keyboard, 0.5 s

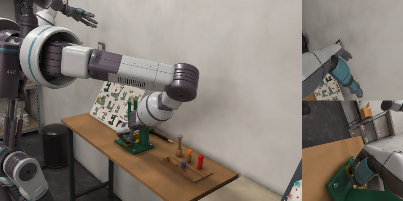R -90 794 1566, 23 85 48, -85 -6 52, 23, tips 21 28 153, 22 88 155, 9 54 92. L -365 192 2079, 96 27 -9, 4 -44 -90, 119, tips 21 14 152, 30 -130 154, 6 -130 154. Base. Camera 837, 2 33 94, 100 -5 0

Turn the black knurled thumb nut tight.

R> a1 r1 s1 e1 x12 thumb 0 8 0 index 1 -7 0
